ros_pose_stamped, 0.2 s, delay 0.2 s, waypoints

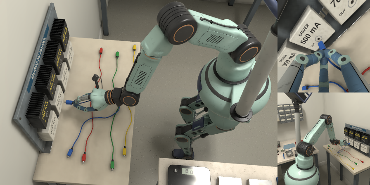R 582 317 85, 90 16 -41, -36 -27 -89, 0, tips 0 -4 147, 5 4 149, -5 3 148. Base. Camera 235 813 1147, 9 -50 -86, -97 -23 4
pose: {position: {x: 0.5824, y: 0.3167, z: 0.0853}, orientation: {x: -0.695, y: 0.472, z: -0.387, w: 0.379}}
gripper: {position: 0.0000}
thumb: {thumb_x: 0.0000, thumb_y: -0.0039, thumb_z: 0.1466}
index: {index_x: 0.0050, index_y: 0.0038, index_z: 0.1488}
middle: {middle_x: -0.0054, middle_y: 0.0035, middle_z: 0.1485}
base: {forward: 0.0000, left: 0.0000, turn_left: 0.000}

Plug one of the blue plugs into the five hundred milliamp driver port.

pose: {position: {x: 0.5935, y: 0.3191, z: 0.0855}, orientation: {x: -0.695, y: 0.468, z: -0.388, w: 0.384}}
gripper: {position: 0.0670}
thumb: {thumb_x: 0.0000, thumb_y: 0.0331, thumb_z: 0.1135}
index: {index_x: -0.0400, index_y: -0.0232, index_z: 0.0908}
middle: {middle_x: 0.0396, middle_y: -0.0225, middle_z: 0.0914}
base: {forward: -0.0002, left: -0.0004, turn_left: 0.000}
